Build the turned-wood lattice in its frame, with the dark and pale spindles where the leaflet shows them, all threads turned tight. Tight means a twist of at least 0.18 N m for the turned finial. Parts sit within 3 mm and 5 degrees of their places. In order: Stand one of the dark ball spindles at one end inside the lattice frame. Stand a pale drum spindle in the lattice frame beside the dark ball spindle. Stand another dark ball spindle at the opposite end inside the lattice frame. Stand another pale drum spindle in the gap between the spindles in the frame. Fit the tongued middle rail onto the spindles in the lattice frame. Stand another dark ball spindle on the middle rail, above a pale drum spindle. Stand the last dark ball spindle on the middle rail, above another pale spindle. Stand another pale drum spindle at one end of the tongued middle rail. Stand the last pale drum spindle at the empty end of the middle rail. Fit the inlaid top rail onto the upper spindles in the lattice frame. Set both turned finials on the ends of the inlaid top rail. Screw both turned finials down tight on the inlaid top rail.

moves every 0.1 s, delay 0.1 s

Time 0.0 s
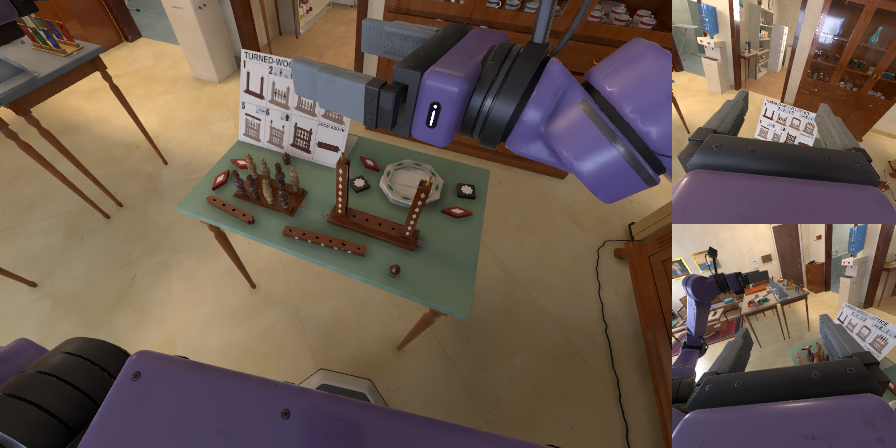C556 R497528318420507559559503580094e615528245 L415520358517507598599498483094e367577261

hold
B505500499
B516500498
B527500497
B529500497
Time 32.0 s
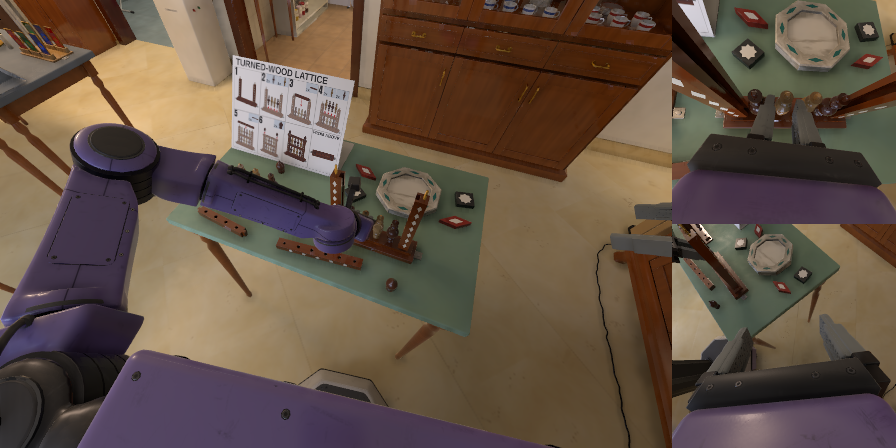C556 R630602319457571556579500561094e630574209 L515643353535571562587501450027e423565321

L452493494496484499500
L444500506495478499500
L439504513494475499516
L437505516494474498500
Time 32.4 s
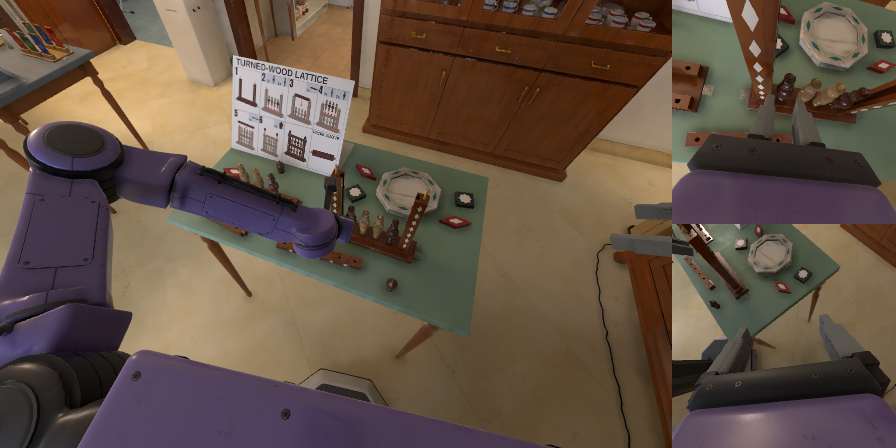C556 R630602319457571556579500561094e630574209 L504640351528572563592498461027e414562318

L436506516494474498500
L436506516494473498500
L436506515494473499500
L436506515494474499500
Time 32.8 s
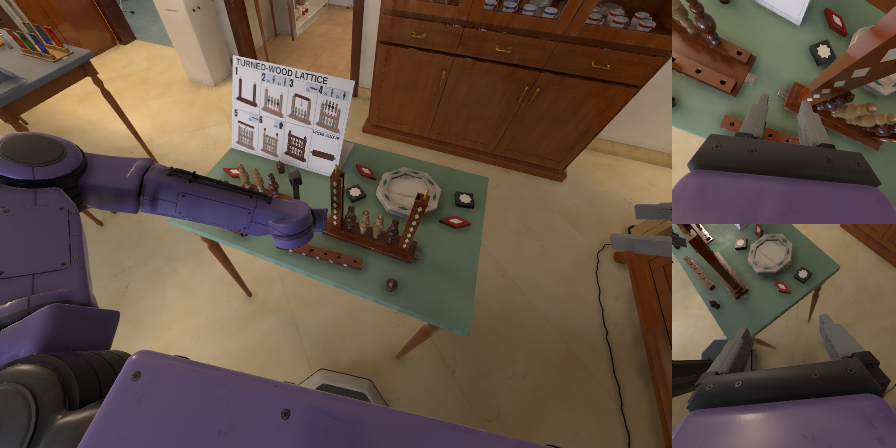C556 R630602319457571556579500561094e630574209 L482642356510576564599494491043e403562313

L436506515494474499500
L436506515494474499500
L437506514494474499500
L437506514494474499500
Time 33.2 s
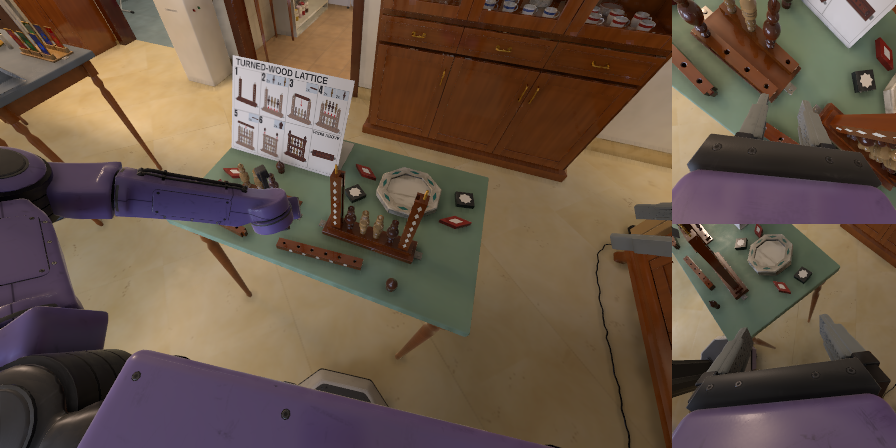C556 R630602319457571556579500561094e630574209 L462644361494580559598493519043e395563307

L437506514494474499500
L437506514494473499500
L438506513495474498500
L438506513495474498500
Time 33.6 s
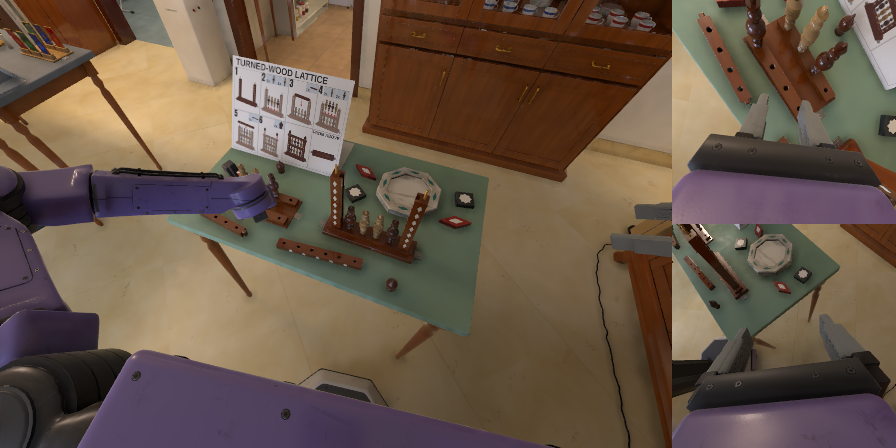C556 R630602319457571556579500561094e630574209 L443646366480584550589494546043e388564302

L438506513494474499500
L438506513494474499500
L439506513494474499500
L441507511494474499500
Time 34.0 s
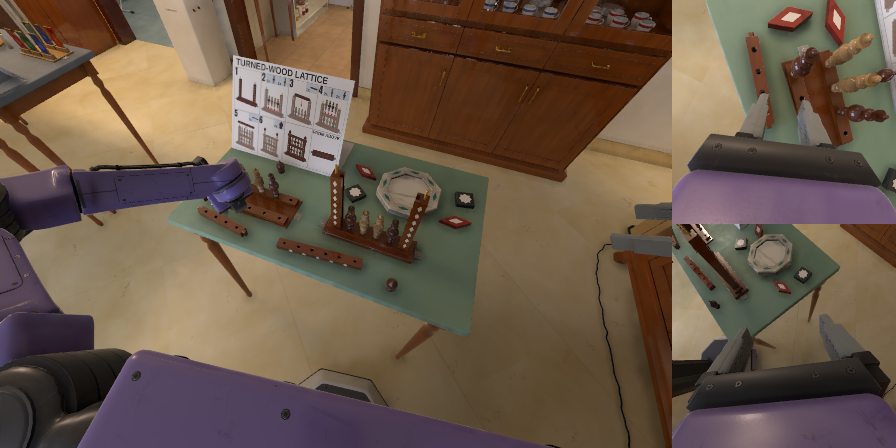C556 R630602319457571556579500561094e630574209 L424648370469587538573496568043e385565299

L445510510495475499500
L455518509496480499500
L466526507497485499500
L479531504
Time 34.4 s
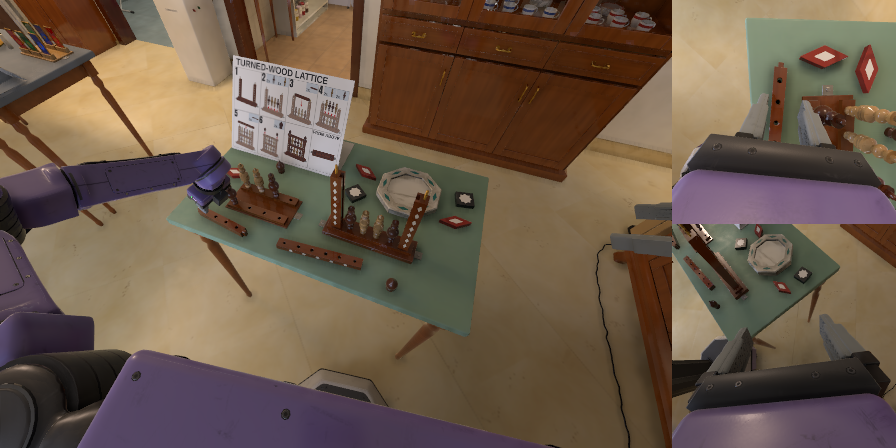C556 R630602319457571556579500561094e630574209 L408652373463590524553499585043e384566298

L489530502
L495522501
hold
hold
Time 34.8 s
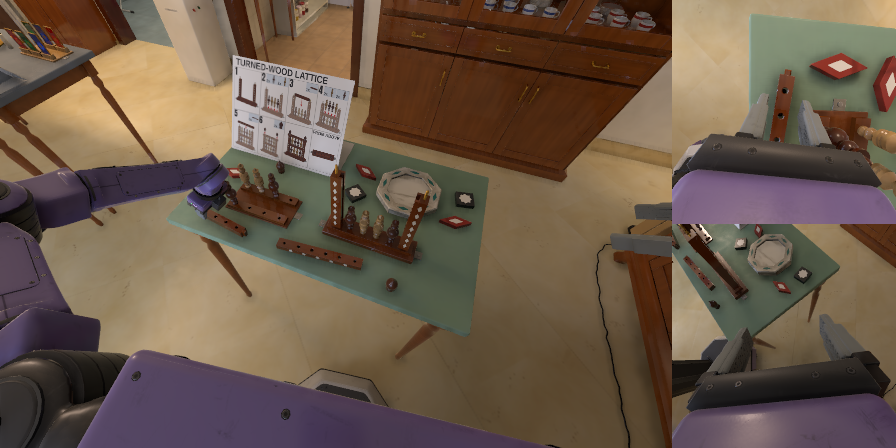C556 R630602319457571556579500561094e630574209 L404660374462590521549500587043e386569300

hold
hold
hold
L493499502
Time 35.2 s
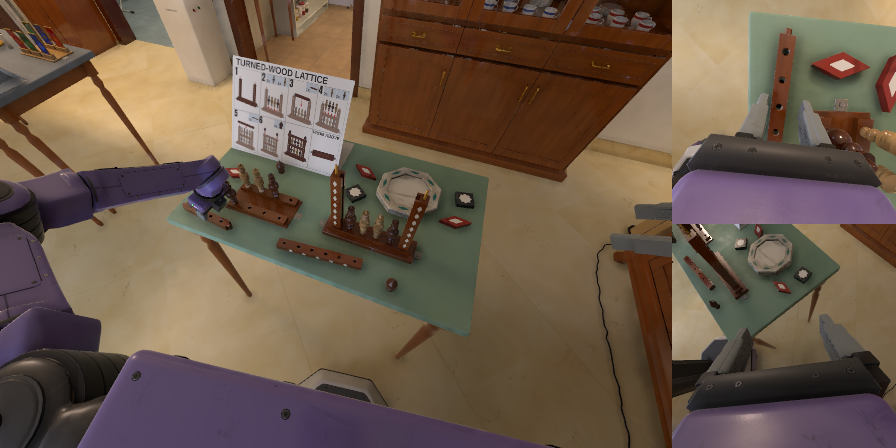C556 R630602319457571556579500561094e630574209 L404661374462590521549500587043e387569301

L486497505500499500500
L474495510500498500500
L466495513500497500500
L467499512
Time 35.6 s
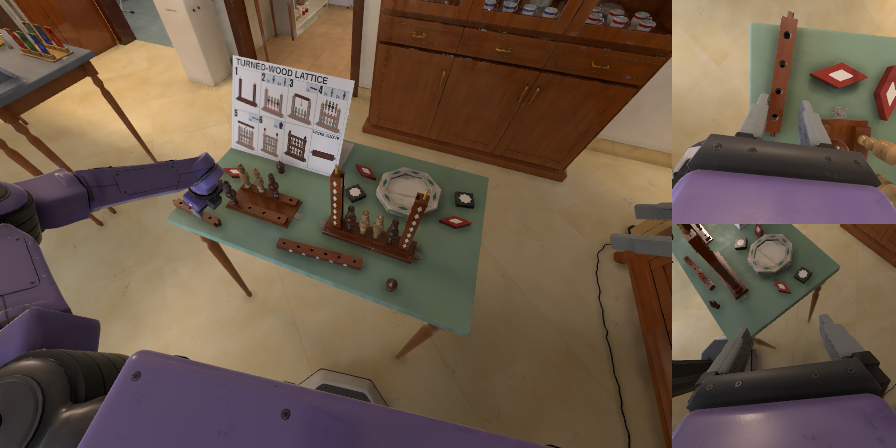C556 R630602319457571556579500561094e630574209 L399660376462590521548500588043e386569300

L474503509
L485504505
hold
L497501501
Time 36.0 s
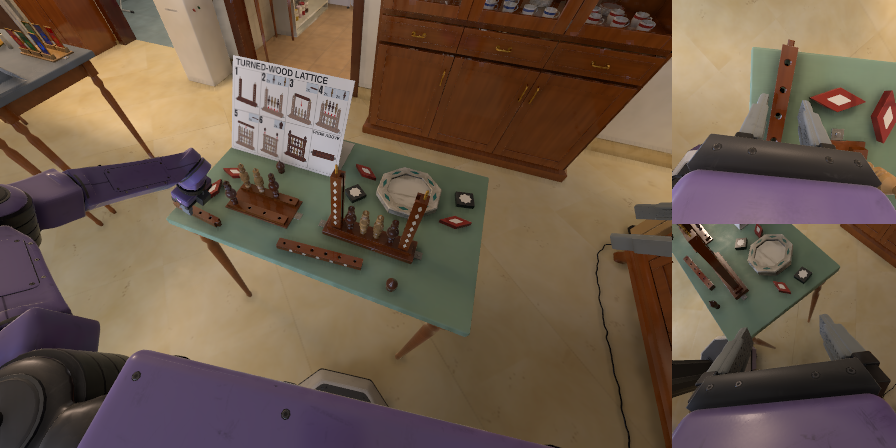C556 R630602319457571556579500561094e630574209 L392661379461590520546500589043e386570300

hold
hold
hold
L495499502
L490498504
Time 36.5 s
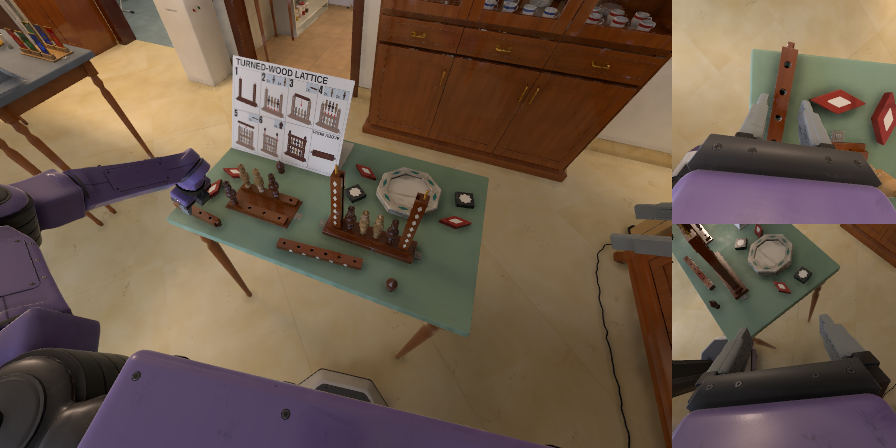C556 R630602319457571556579500561094e630574209 L391661379461590520546500589043e386570300

L482496507500501500500
L476496509
L477499509
L482503507500501500500
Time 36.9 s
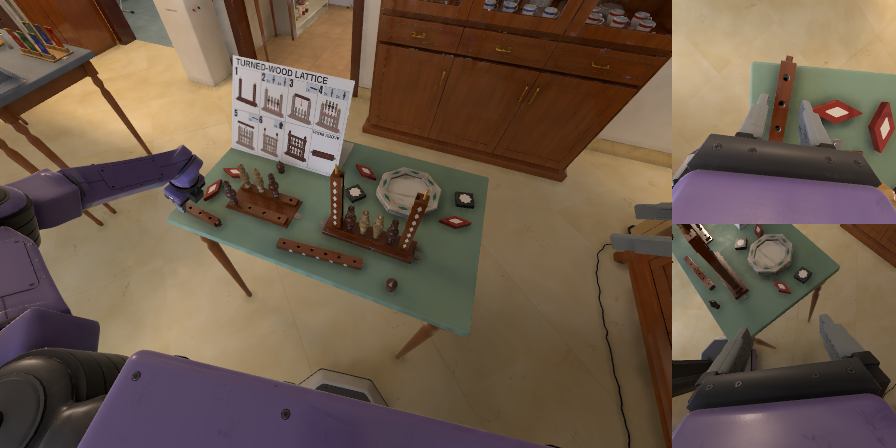C556 R630602319457571556579500561094e630574209 L386660381461590520547500588043e385570299

L490504504
hold
hold
hold
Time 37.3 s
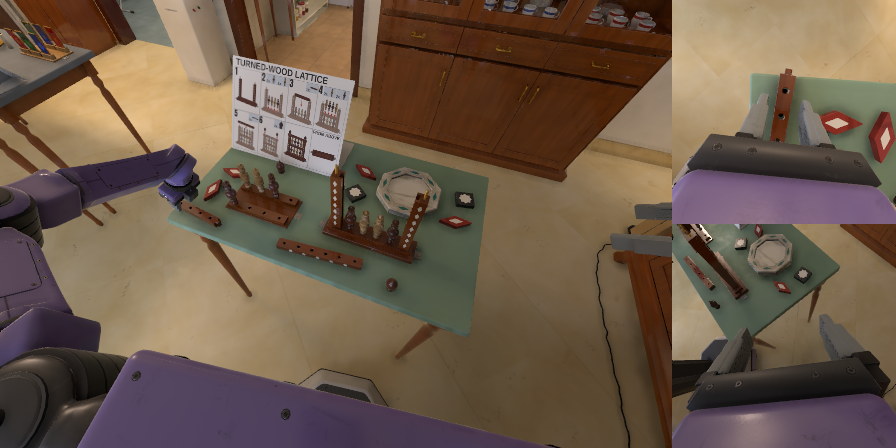C556 R630602319457571556579500561094e630574209 L382661382461590521548500588043e386571300

hold
L500508500
L500515500e503509502
L500521500
L500521500
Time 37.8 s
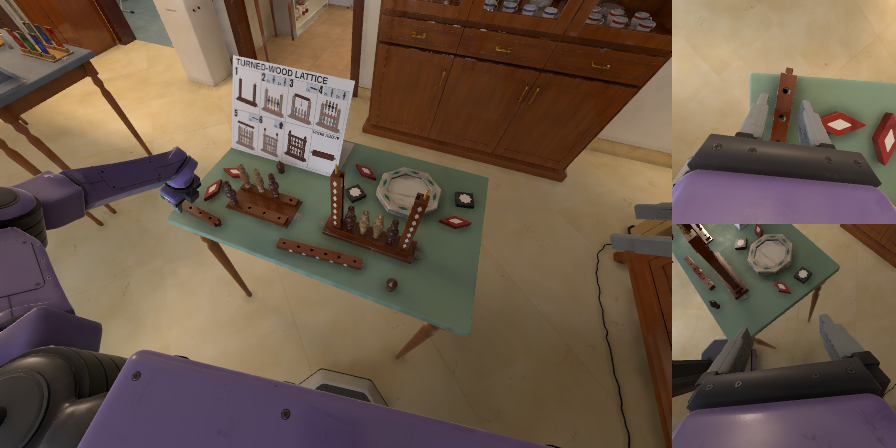C556 R630602319457571556579500561094e630574209 L382663382461590521548500588043e386572300

L500516500501500500500
L500510500
hold
L500502500
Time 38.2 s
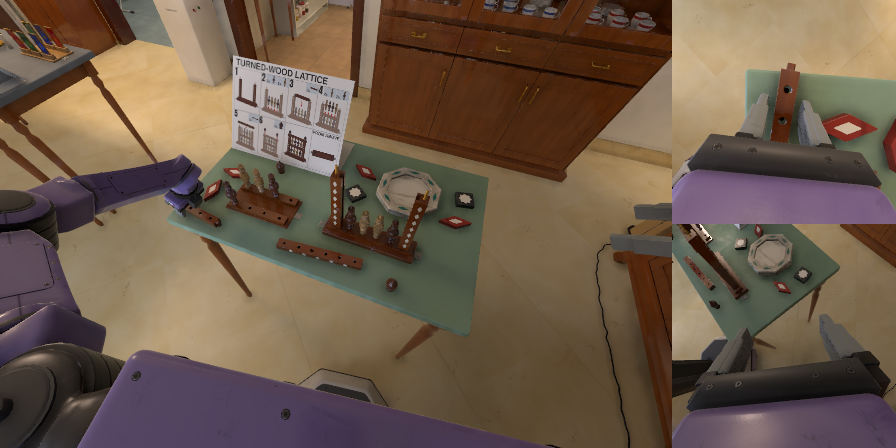C556 R630602319457571556579500561094e630574209 L382669382461590521548500588043e387575301

hold
L500501500500500500460
L500500500500500500460
L500500500500500500472
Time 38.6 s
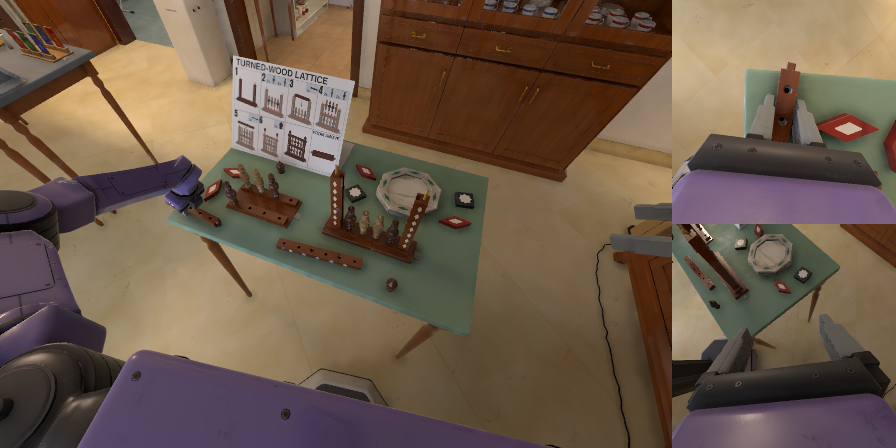C556 R630602319457571556579500561094e630574209 L382669382461590521548500588024e388575301

hold
L500498500
L500491500
L502481499
L510466497
L521456494
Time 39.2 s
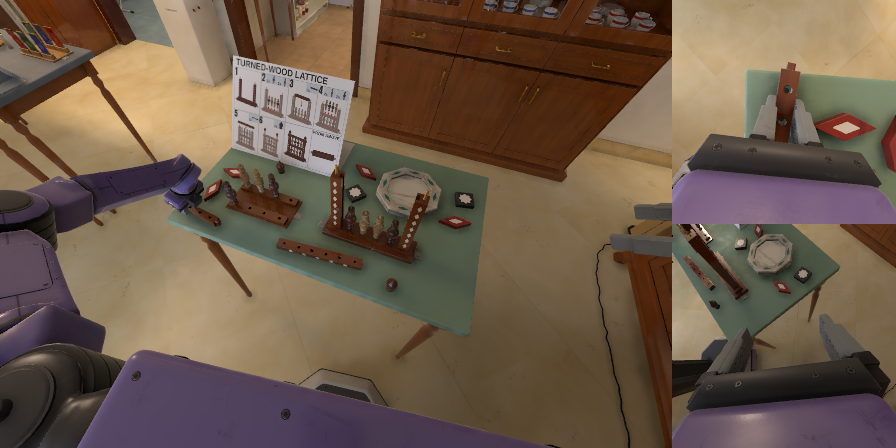C556 R630602319457571555579500561094e630574209 L382667382461590521548500588023e387574301

L538455489500499500500
L553459486499498500500
L563464483
L568467482499498500500
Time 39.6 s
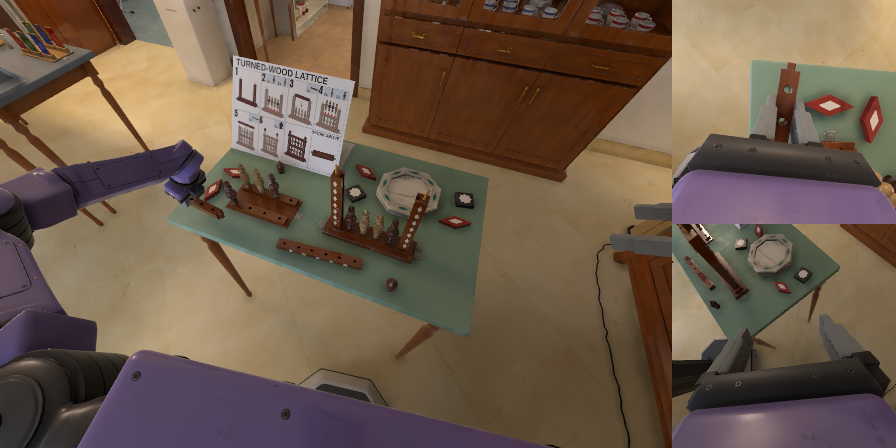C556 R630602319457571556579500561094e630574209 L392654380461590522547499588023e384569298

L569468481
L570469481500498500500
L570469481500498500500
L570469481
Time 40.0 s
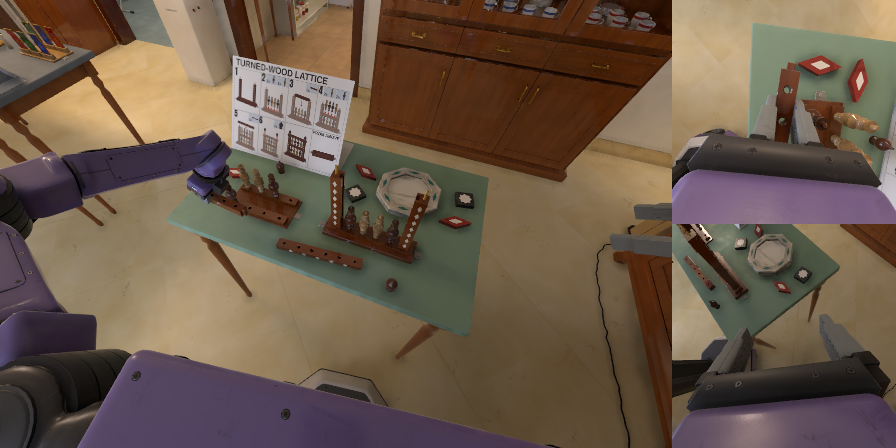C556 R630602319457571555579500561094e630574209 L412644374461590521546499589024e387564301

L570469480499498500500
L570469480499498500500
L570469481499498500500
L570469481500498500500
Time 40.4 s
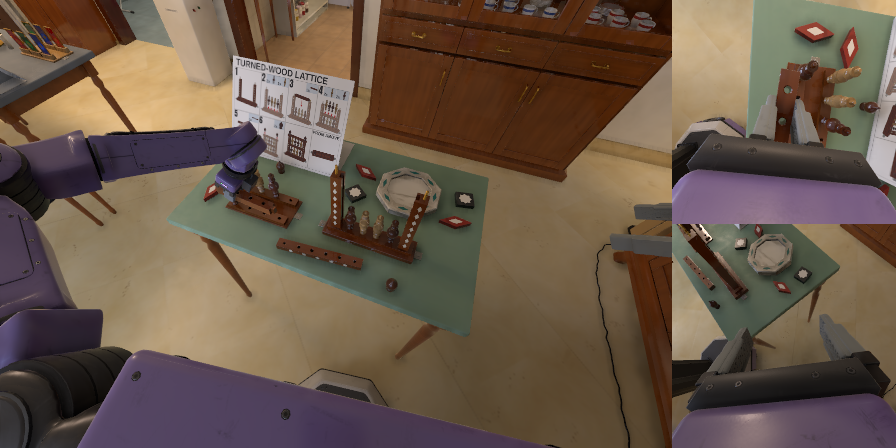C556 R630602319457571555579500561094e630574209 L433635369461590520544500590024e394558306

L570469481500498500500
L570469481500498500500
L570469480
L570470481499498499500
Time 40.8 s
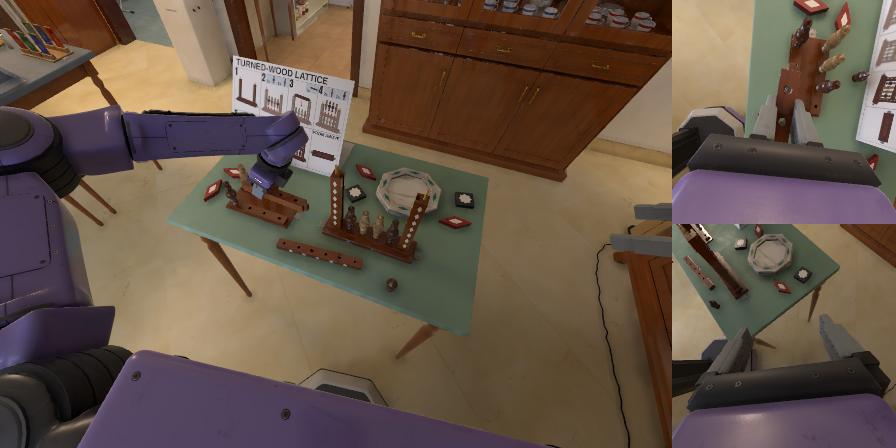C556 R630602319457571555579500561094e630574209 L455625363460590519542500591024e407553313

L570469481
L569469481500498499500
L569469480500498500500
L569469480
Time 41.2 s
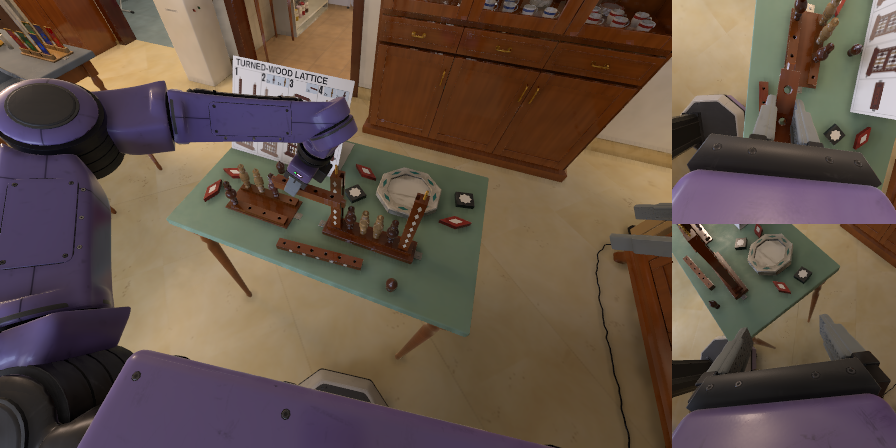C556 R630602319457571555579500561094e630574209 L476616357460590518540500591024e422548317

L569470480
L568471483500499500500
L561476493500499499500
L553483505500499499500
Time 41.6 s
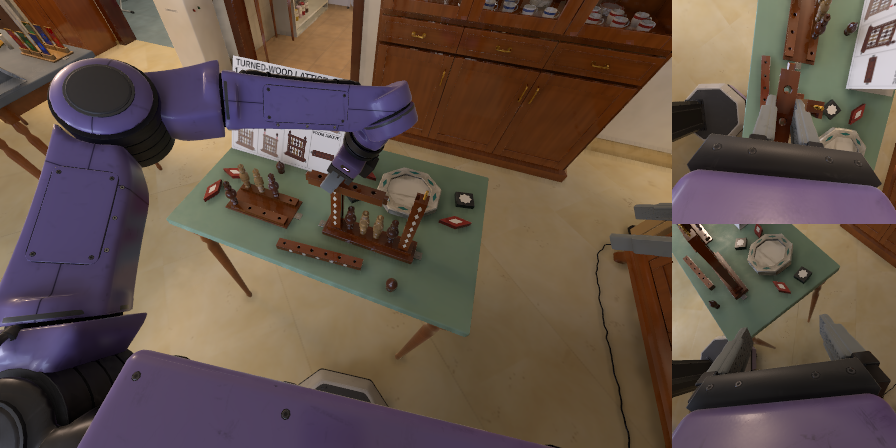C556 R630602319457571555579500561094e630574209 L497607351459590517539500592024e441543317

L539495518500499499500
L526507526
L514516524
L506521516
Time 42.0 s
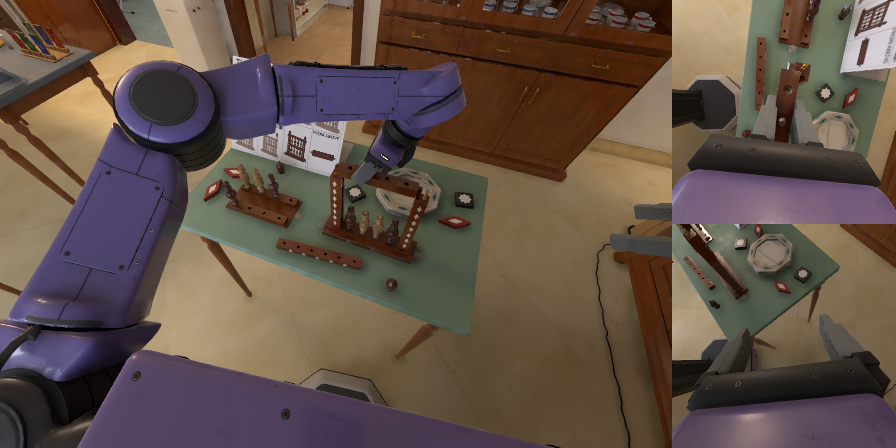C556 R630602319457571556579500561094e630574209 L512603354459590516538501593024e456544316

L502517508
hold
hold
hold
